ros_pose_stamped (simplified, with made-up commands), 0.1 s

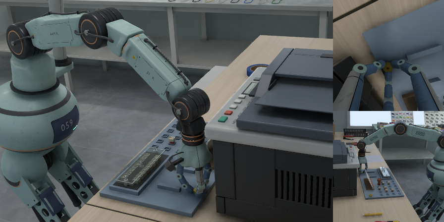R 621 -180 30, -1 0 -100, -63 78 1, 17, tips 0 -17 147, 13 8 147, -15 8 146. Base. Camera 1126 -1231 811, -44 80 -42, 89 44 -9
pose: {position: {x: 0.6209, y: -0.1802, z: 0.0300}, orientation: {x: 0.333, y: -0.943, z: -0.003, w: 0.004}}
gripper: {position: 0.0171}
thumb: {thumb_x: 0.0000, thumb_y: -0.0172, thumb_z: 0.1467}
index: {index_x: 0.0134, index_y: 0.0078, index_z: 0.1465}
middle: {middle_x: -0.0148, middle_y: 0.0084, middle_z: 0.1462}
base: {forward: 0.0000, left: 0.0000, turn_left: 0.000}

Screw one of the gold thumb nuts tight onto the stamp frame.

pose: {position: {x: 0.6193, y: -0.1802, z: 0.0319}, orientation: {x: 0.333, y: -0.943, z: -0.004, w: 0.005}}
gripper: {position: 0.0025}
thumb: {thumb_x: 0.0000, thumb_y: -0.0086, thumb_z: 0.1433}
index: {index_x: 0.0034, index_y: 0.0021, index_z: 0.1414}
middle: {middle_x: -0.0056, middle_y: 0.0030, middle_z: 0.1420}
base: {forward: -0.0001, left: 0.0002, turn_left: 0.000}
